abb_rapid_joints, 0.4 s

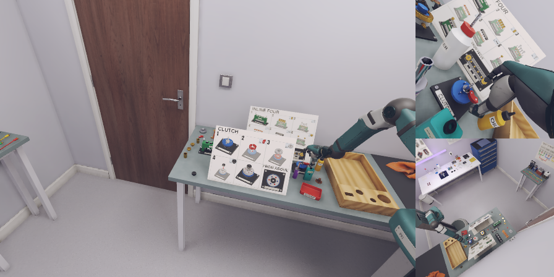R joints 84 62 94 -26 -5, 139 -652 75, -3 -24 -97, 17 -96 23, 47, tips 16 4 124, 15 89 125, 6 43 74. Torso joints 766. Base. Camera 772 364 859, -3 -83 -55, -100 0 6
MoveAbsJ [84.2,61.6,93.7,-25.9,-5.3], vmax, fine, tool0;
g_MoveTo 47.2;
Set_thumb [16.2,3.9,123.9];
Set_index [15.2,89.0,125.1];
Set_middle [6.3,43.3,74.0];
Set_torso [765.8];
Set_base [0.0,0.0,0.0];

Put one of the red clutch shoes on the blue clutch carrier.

MoveAbsJ [83.1,63.1,97.8,-43.2,-13.5], vmax, fine, tool0;
g_MoveTo 48.8;
Set_thumb [15.6,2.7,124.3];
Set_index [14.9,90.7,125.9];
Set_middle [6.3,43.7,73.5];
Set_base [-0.1,0.0,0.0];
